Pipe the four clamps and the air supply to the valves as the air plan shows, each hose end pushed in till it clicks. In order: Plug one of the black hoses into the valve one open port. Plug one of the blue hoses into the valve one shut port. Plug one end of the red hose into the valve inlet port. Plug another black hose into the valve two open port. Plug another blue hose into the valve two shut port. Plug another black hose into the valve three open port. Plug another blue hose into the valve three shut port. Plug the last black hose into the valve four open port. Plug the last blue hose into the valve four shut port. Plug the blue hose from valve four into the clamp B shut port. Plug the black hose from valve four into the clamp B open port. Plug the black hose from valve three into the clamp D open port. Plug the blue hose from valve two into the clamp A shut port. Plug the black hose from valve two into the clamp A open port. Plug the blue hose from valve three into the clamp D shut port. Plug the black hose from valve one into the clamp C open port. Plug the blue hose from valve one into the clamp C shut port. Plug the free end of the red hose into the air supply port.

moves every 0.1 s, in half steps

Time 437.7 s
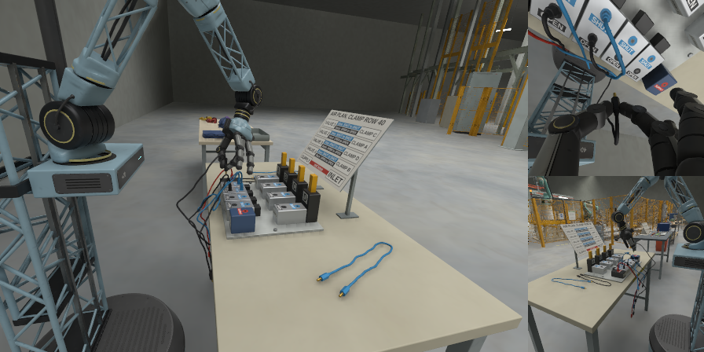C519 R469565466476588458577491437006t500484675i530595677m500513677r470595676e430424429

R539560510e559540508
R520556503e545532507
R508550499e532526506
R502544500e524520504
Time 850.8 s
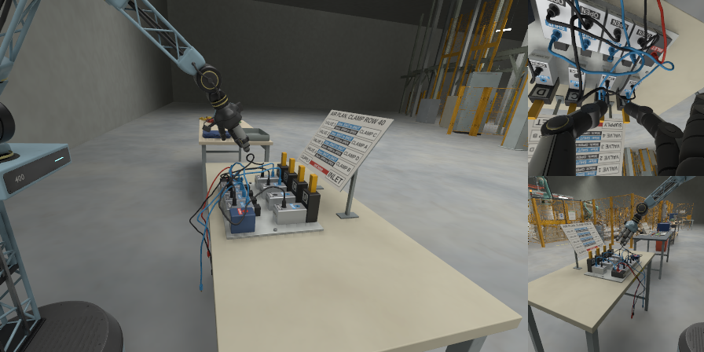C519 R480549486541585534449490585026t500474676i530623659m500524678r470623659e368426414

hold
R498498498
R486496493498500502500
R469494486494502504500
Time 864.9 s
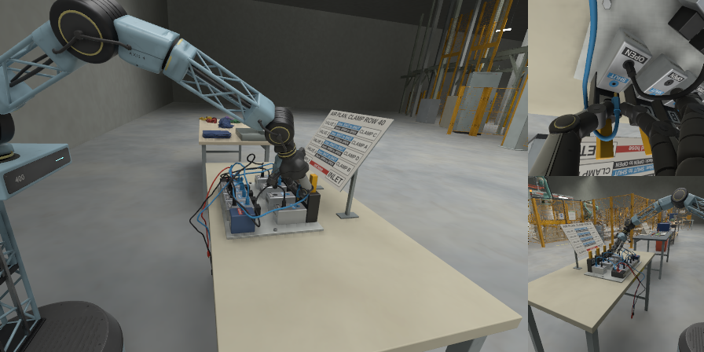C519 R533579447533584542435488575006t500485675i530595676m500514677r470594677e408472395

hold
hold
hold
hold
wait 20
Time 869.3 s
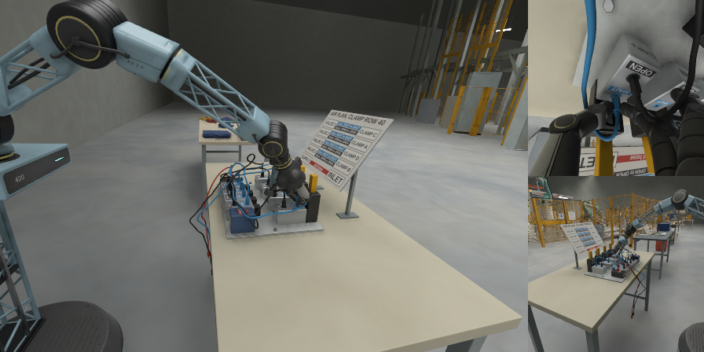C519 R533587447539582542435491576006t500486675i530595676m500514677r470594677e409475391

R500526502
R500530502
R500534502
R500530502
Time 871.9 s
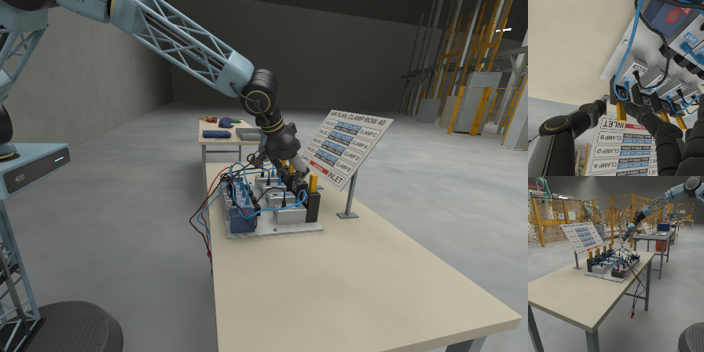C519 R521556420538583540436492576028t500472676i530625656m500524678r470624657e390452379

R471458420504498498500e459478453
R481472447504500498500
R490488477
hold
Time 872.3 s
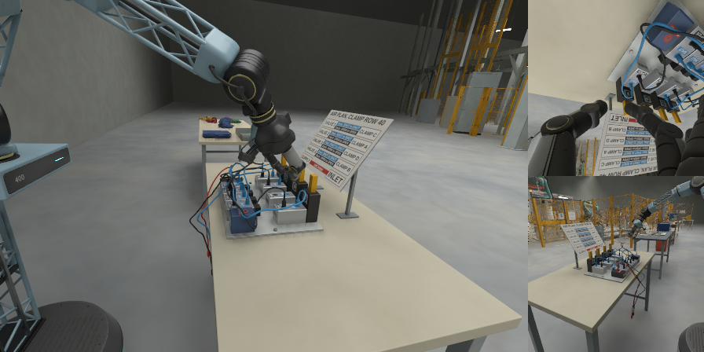C519 R517549407539582542435492576027t500474676i530625656m500524678r470624657e383449371

R500502500
hold
hold
hold
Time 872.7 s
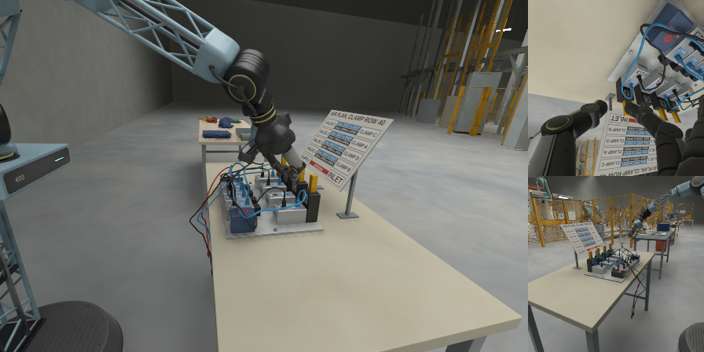C519 R517549407539582542435491576027t500474676i530625656m500524678r470624657e383449371

R486498505496500502500
R467496512490500507500
R439494522484502507500
R416494530482502507500
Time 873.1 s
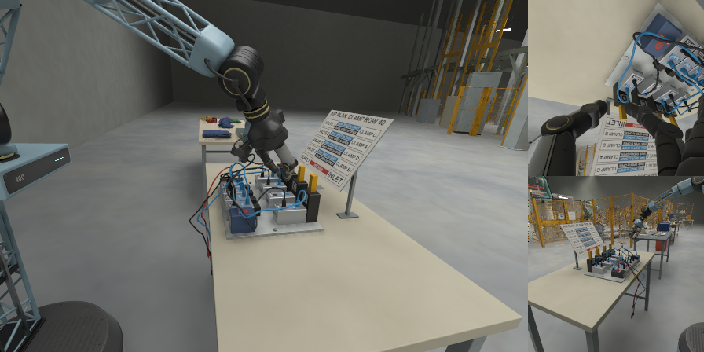C519 R510549409536586537436494577027t500474676i530625656m500524678r470624657e379443376

R392492535483502509500
R378492538483504509500
R372492540483502509500
R370492542483502511500
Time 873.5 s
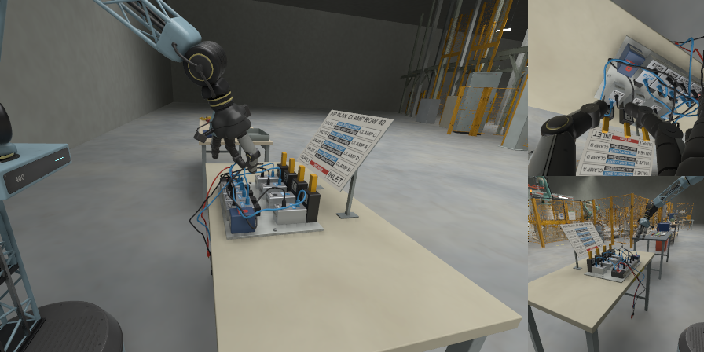C519 R485548417533591526438500578027t500474676i530625656m500524678r470624657e363426388

R372492540483502511500
R370492542483502511500
R370492540485500511500
R372494540487500511500
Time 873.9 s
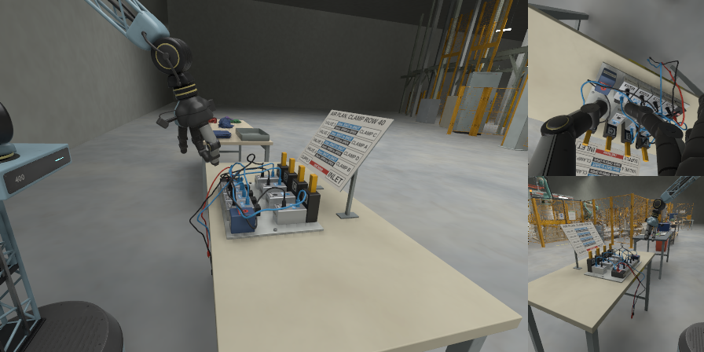C519 R460547425528595515439506579027t500474676i530625656m500524678r470624657e345414403

R378502542487500511500
R384512542489500511500
R402534540493500509500
R420560539496500506500
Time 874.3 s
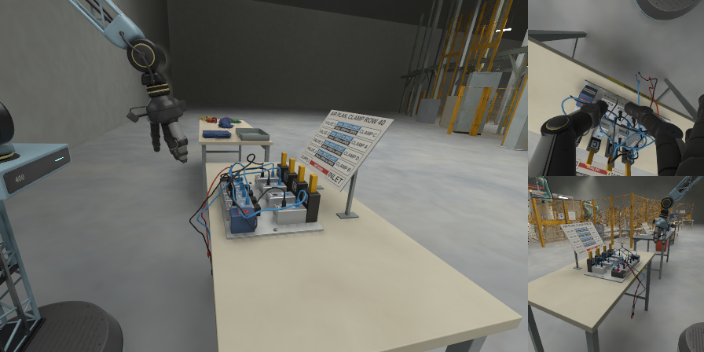C519 R432550434522597506439509578027t500474676i530625656m500524678r470624657e330408411

R442590538500500506500
R456610539
R466620538506498504500
R466622538508498503500
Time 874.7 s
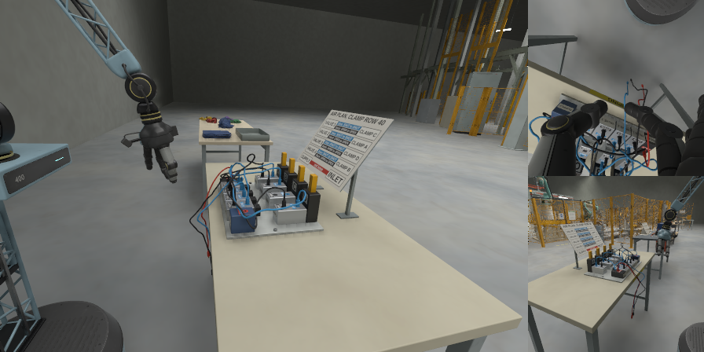C519 R422572443520598508438506578027t500474676i530625656m500524678r470624657e343412413

R466624536508498503500
R468624538508498503500
R470620536508498505500
R470614534506498506500
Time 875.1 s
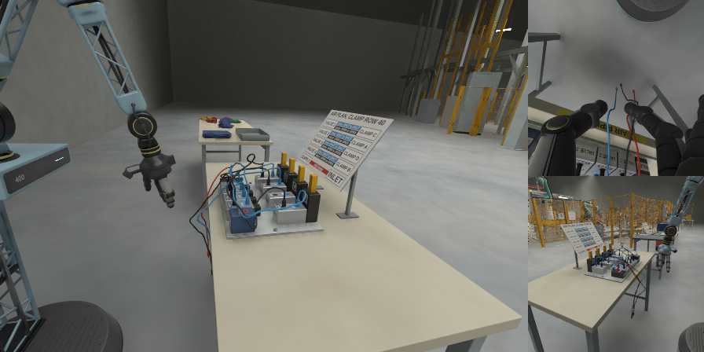C519 R416595450516598513437500578027t500474676i530625656m500524678r470624657e366424418

R472610532506500504500
R474608534506500504500
R484606533506498504500
R498604532508498499500e588594532
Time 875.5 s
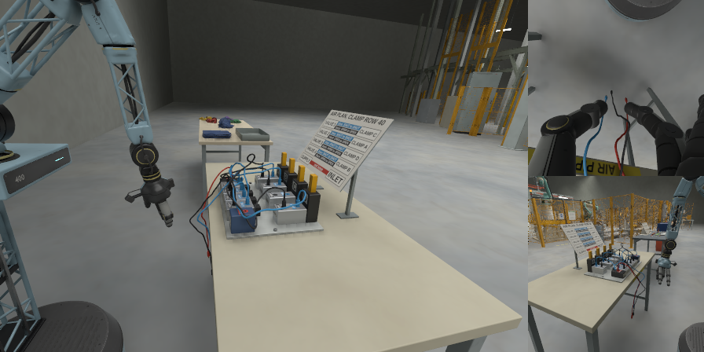C519 R410622458512598518437494577027t500474676i530625656m500524678r470624657e387442429

R512602533508500495500e582598533
R530602536509500489500e571602551
R547604541511500485500e564608560
R555604543513502485500e560614552
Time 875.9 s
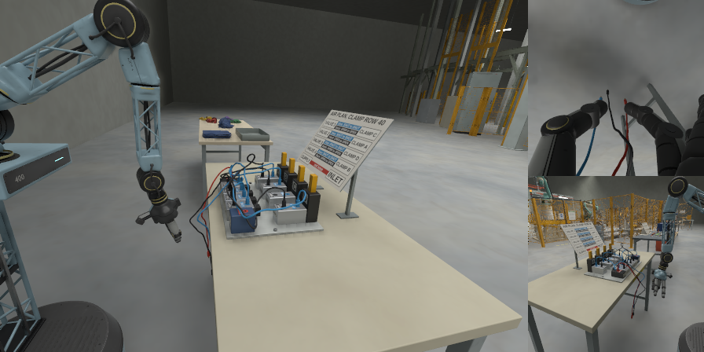C519 R415645466518595524436492577027t500474676i530625656m500524678r470624657e403464438

R561602540513504483500e548616559
R563602540515504481500e543620551
R561602542515502481500
R558594536513502483500
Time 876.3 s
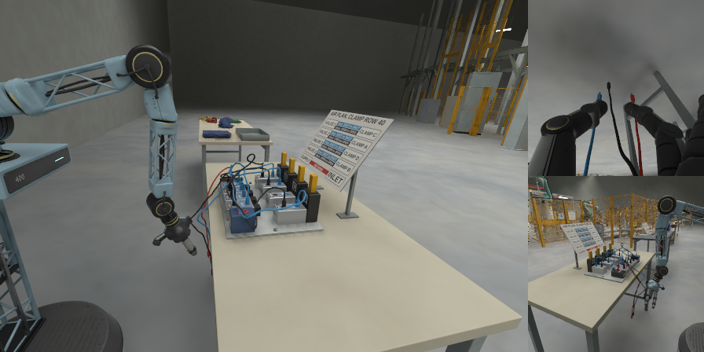C519 R428667476529590533437492577027t500474676i530625656m500524678r470624657e413490448

R550582531511502485500
R538560524509502487500
R527538514507502491500
R516516507
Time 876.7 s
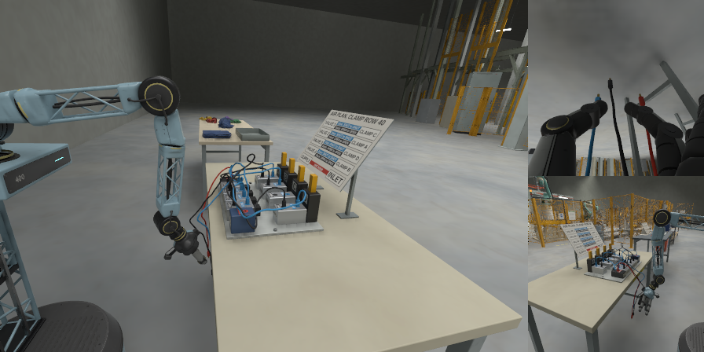C519 R436681481535585538437491577027t500474676i530625656m500524678r470624657e417507449

R506504502502500498500
hold
hold
hold
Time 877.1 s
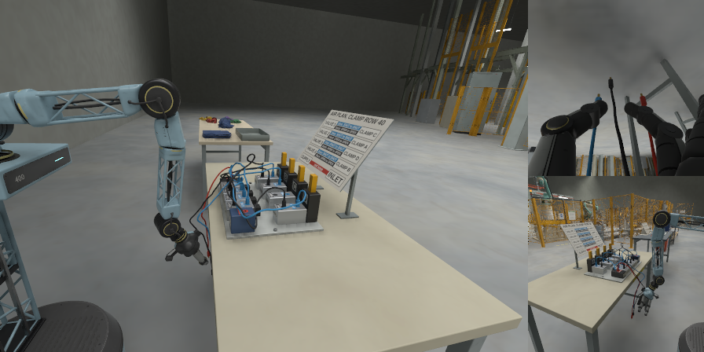C519 R437682481536584539437491577027t500474676i530625656m500524678r470624657e417508449

hold
R500512502502504498500
R500526504502510496500e503532510
R498546504504516494500e503558516
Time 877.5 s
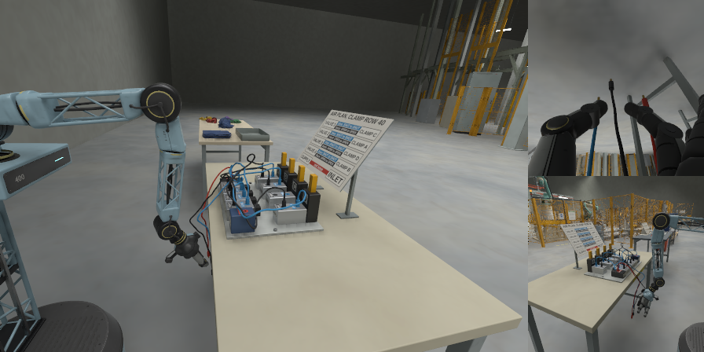C519 R438686482540583538441491580027t500474676i530625656m500524678r470624657e418511450

R496560504505522492500
R498568506507524492500
R503566508507522491500
R511550509505516492500
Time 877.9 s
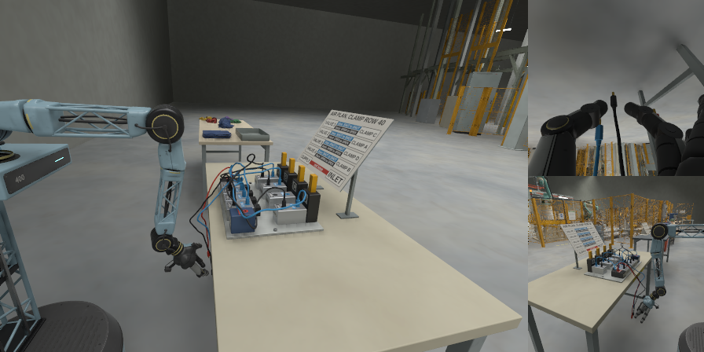C519 R438698483549579536453490587027t500474676i530625656m500524678r470624657e418528454

R519532513504510494500
R527516514
R531508512502502500500e502508494
R525502510e502506494
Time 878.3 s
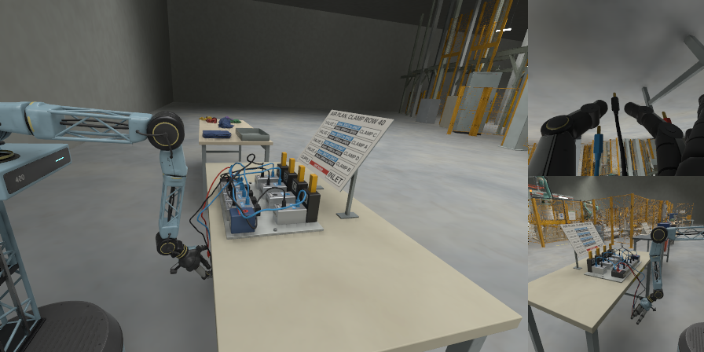C519 R444703486553577535457489589027t500474676i530625656m500524678r470624657e417534455

R514502505e502502494
R506500504
R502500500
hold
hold
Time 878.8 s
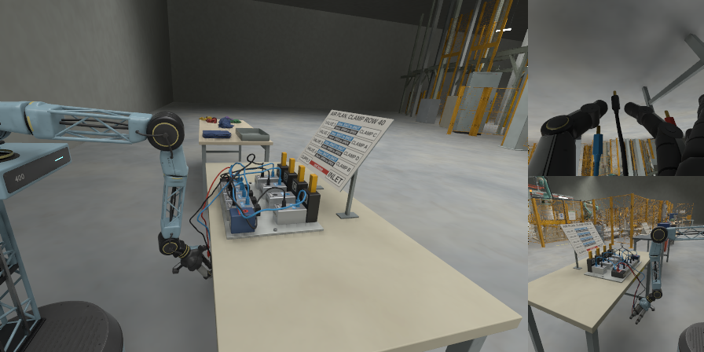C519 R445703487553577535457489589027t500474676i530625656m500524678r470624657e417534455

R504504502
R508506505
R506506506
hold
